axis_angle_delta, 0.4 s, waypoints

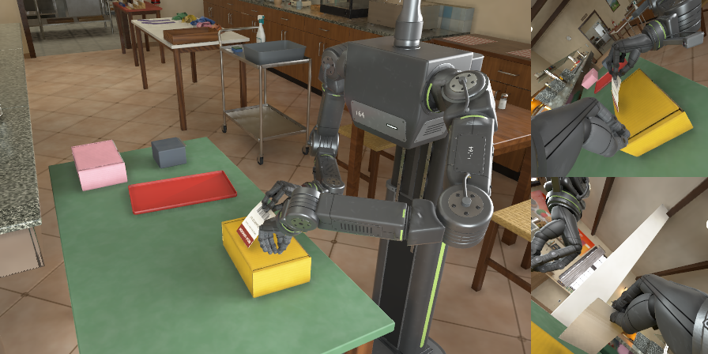R 418 -74 175, 87 -15 -47, 46 -8 88, 0, tips 13 34 103, 20 40 105, 5 43 104, -9 36 47, -18 35 42. L 473 66 153, 0 -6 -100, -1 100 -6, 0, tips 11 -35 103, 19 -40 105, 3 -41 105, -11 -42 102, -23 -44 92. Base. Camera 965 786 796, -47 -75 -46, -84 53 0

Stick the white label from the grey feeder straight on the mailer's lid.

right position: -2.5 0.3 -5.0; rotation: -0.18 -0.98 -0.01 4.0; thumb: 0.7 2.7 -1.5; index: -0.6 -1.6 -0.8; middle: -0.1 -1.3 -0.9; ring: 0.0 0.0 0.0; little: 0.0 0.0 0.0
left position: -0.6 -5.8 -1.8; thumb: 0.0 -0.3 -0.1; index: 0.1 -0.2 0.0; middle: 0.0 0.0 0.0; ring: 0.0 0.0 0.0; little: 0.0 -0.1 0.0
base: 0.0 0.0 0.0
